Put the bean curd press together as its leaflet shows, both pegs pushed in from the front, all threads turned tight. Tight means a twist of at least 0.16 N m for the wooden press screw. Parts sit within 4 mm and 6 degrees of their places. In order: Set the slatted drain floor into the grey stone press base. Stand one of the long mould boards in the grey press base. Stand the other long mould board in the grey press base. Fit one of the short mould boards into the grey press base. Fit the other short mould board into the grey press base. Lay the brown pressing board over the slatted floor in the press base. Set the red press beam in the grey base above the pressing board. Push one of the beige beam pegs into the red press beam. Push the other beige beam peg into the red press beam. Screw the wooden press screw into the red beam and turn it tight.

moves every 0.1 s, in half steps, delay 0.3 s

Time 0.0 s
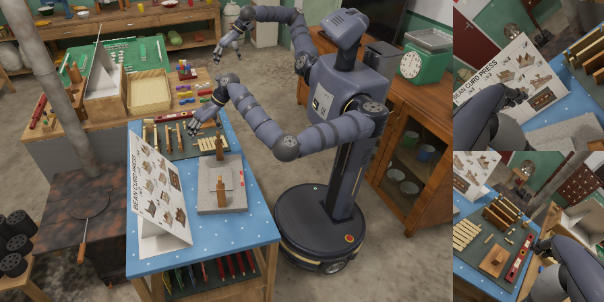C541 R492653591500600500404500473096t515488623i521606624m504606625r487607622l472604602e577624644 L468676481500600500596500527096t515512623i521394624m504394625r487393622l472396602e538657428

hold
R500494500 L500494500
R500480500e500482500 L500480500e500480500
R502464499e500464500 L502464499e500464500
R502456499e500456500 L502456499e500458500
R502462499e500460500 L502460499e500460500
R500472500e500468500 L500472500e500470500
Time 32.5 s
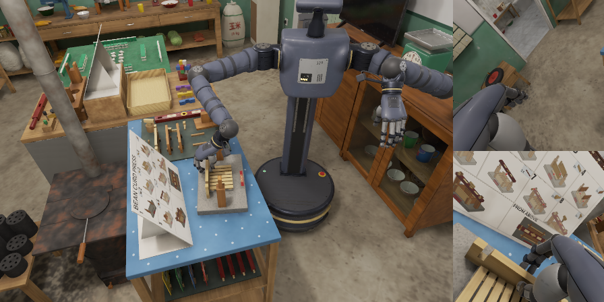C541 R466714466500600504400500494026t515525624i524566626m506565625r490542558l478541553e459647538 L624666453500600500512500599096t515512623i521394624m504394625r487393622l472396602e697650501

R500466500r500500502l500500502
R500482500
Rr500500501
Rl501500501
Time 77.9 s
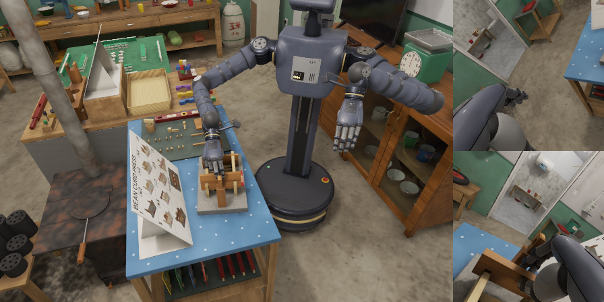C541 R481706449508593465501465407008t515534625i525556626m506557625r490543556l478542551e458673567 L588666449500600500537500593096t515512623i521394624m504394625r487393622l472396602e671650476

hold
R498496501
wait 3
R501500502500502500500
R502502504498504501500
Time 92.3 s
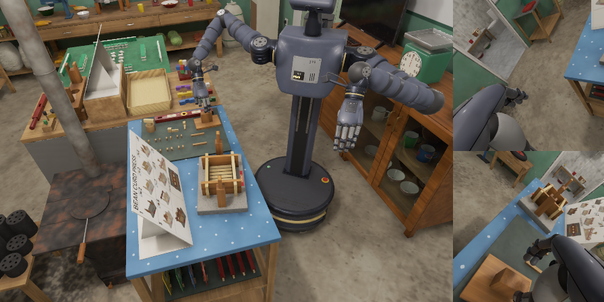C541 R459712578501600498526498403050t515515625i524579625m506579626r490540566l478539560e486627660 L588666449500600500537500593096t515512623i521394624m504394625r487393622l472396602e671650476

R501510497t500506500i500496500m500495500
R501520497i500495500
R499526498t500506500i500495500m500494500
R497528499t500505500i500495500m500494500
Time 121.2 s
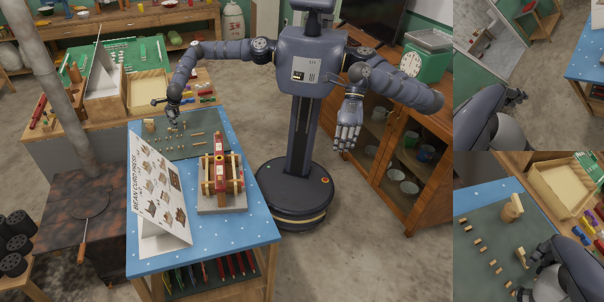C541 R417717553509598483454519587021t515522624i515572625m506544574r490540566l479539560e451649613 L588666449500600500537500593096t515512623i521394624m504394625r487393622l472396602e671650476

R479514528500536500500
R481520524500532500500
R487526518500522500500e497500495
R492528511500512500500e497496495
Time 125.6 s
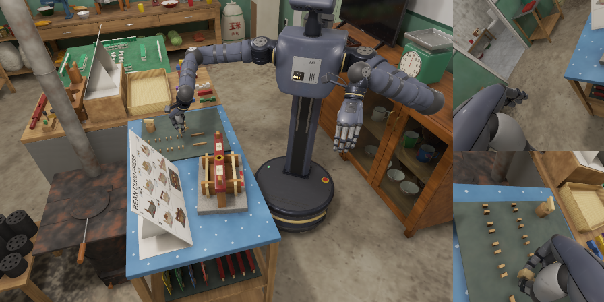C541 R434710527517598489419521554002t515535624i516559625m507545563r490542556l478542551e449651599 L588666449500600500537500593096t515512623i521394624m504394625r487393622l472396602e671650476

R554472441497462499500
R557470442499464498500
R559470441500464500500
R562470439500462500500e506496444
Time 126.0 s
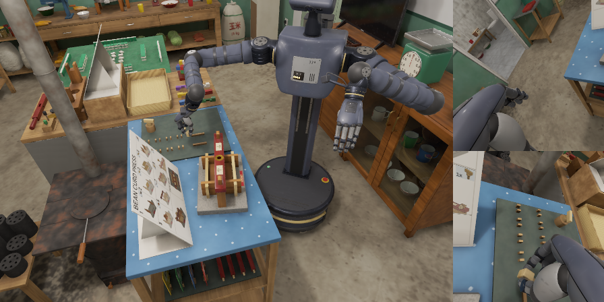C541 R446705514520598494406521528002t515535624i516559625m507545563r490542556l478542551e449652590 L588666449500600500537500593096t515512623i521394624m504394625r487393622l472396602e671650476

R564468438500462500500e509492441
R566468437500464500500e511492440
R566468437500464500500e512490439
R564468438499462498500
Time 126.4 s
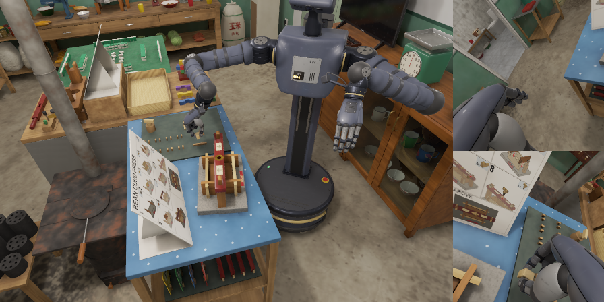C541 R458699503521598499402521504002t515535624i516559625m507545563r490542556l478542551e450652581 L588666449500600500537500593096t515512623i521394624m504394625r487393622l472396602e671650476

R562468439499462498500
R559472441500462500500
R554476441498462501500
R550480441497464499500
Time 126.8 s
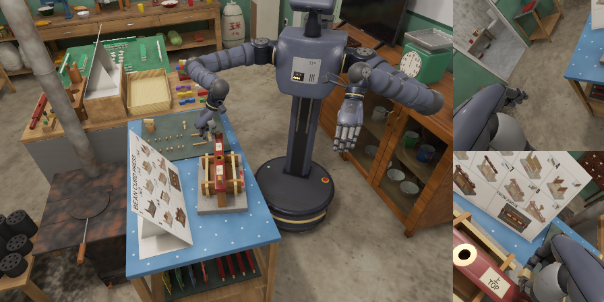C541 R474691487520598506406521473002t515535624i516559625m507545563r490542556l478542551e454650564 L588666449500600500537500593096t515512623i521394624m504394625r487393622l472396602e671651476

R544484442499464498500
R538488443500462500500
R534490445500462500500
R530494445498462501500
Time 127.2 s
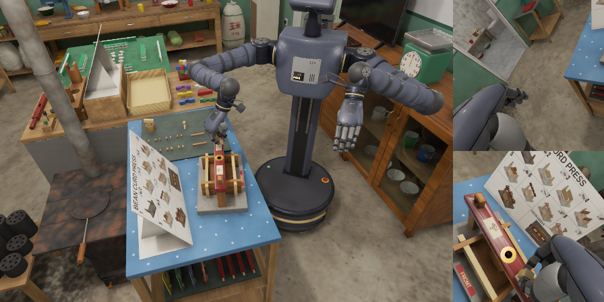C541 R485686474518598512418521447002t515535624i516559625m507545563r490542556l478542551e459648553 L588666449500600500537500593096t515512623i521394624m504394625r487393622l472396602e671651476

R526496447497464499500e521492468
R520500448499464498500e521490471
R516502450498462501500
R514506449498462501500
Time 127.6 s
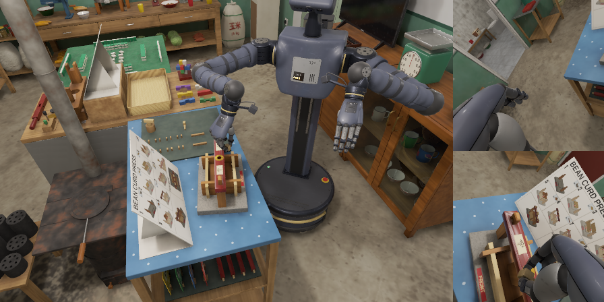C541 R491685464514598516434521428002t515535624i516559625m507545563r490542556l478542551e463648546 L588666449500600500537500593096t515512623i521394624m504394625r487393622l472396602e671651476

R512508450497464499500
R510508451499464498500
R508508452500462500500t503512497r499501500
R507508451498462501500
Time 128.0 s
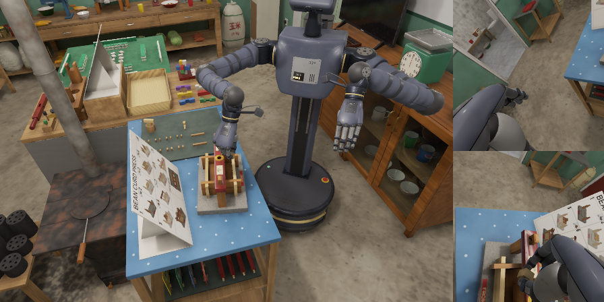C541 R494686452509598519457521412002t515535624i516559625m507545563r490542556l478542551e468647540 L588666449500600500537500593096t515512623i521394624m504394625r487393622l472396602e671651476

R510510451497464499500
R509516454497466499500
R508522459498468501500
R505526472498476501500
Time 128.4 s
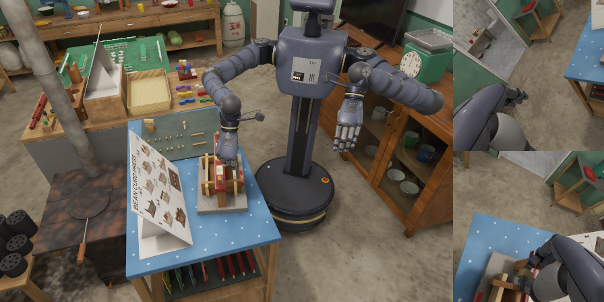C541 R496687442504598521484521404002t516535624i516559625m507545563r490543556l478542551e475648532 L588666449500600500537500593096t515512623i521394624m504394625r487393622l472396602e671651476

R503526485500486500500
R501516493
R499506498
hold
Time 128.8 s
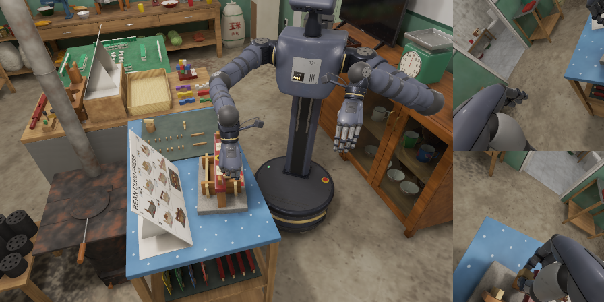C541 R497693434499598521505521402002t516535624i516559625m507545563r490543556l478542551e484650525 L588666449500600500537500593096t515512623i521394624m504394625r487393622l472396602e671651476

Rt500512496i502486495
R500500500498500501500
R498504501496496500500
R496508505493494499500
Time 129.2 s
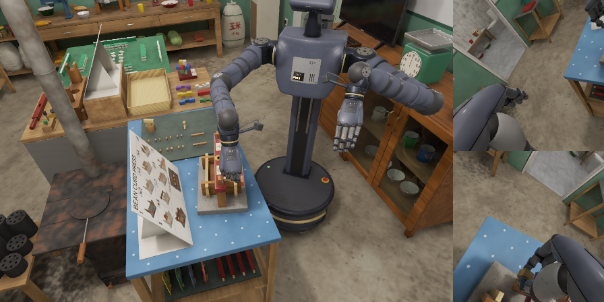C541 R497694433499598521506521402002t516535624i516559625m507545563r490543556l478542551e484650525 L588666449500600500537500593096t515512623i521394624m504394625r487393622l472396602e671651476

R493510504492494498500
R490508503492494498500
R489504501
R489500501
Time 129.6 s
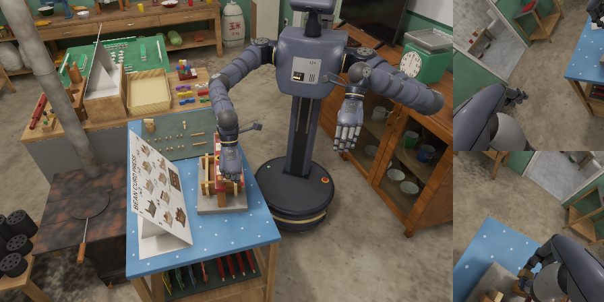C541 R496695434499598517509517402002t515535624i516559625m507545563r490543556l478542551e482652527 L588666449500600500537500593096t515512623i521394624m504394625r487393622l472396602e671651476

R493500499500498500500
hold
R500500500
hold
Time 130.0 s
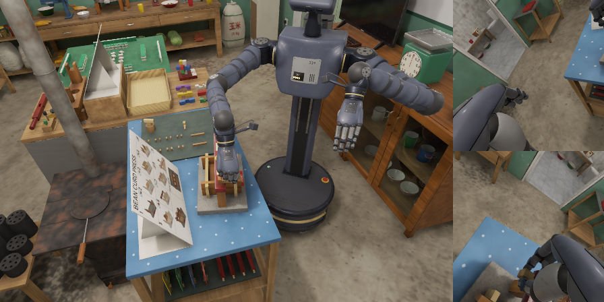C541 R494696434499599514511514402002t515535624i516559625m507545563r490543556l478542551e480653529 L588666449500600500537500593096t515512623i521394624m504394625r487393622l472396602e671651476

R498500501
R489500501
R479500500
R474500498
R474498498
R474500498
